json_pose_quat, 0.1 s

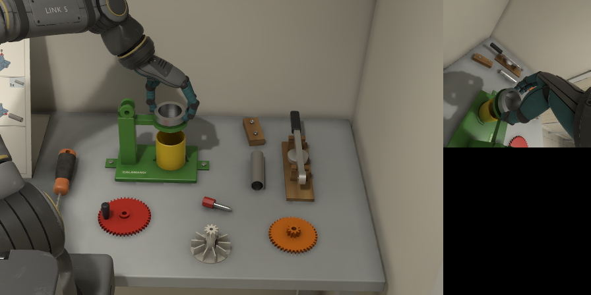R 469 -175 131, 1 -1 -100, -26 -96 1, 49, tips 13 7 105, 18 69 105, 3 70 105. Base. Camera -568 -226 911, 77 -3 -64, -1 -100 4
{"arm": {"position": [0.469, -0.175, 0.131], "rotation": [0.004, 0.991, -0.133, 0.006], "gripper": 0.049, "thumb": [0.013, 0.007, 0.105], "index": [0.018, 0.069, 0.105], "middle": [0.003, 0.070, 0.105]}, "base": [0.000, 0.000, 0.000]}

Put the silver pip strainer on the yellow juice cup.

{"arm": {"position": [0.469, -0.175, 0.127], "gripper": 0.035, "thumb": [0.013, 0.025, 0.103], "index": [0.017, 0.057, 0.104], "middle": [0.003, 0.063, 0.104]}}
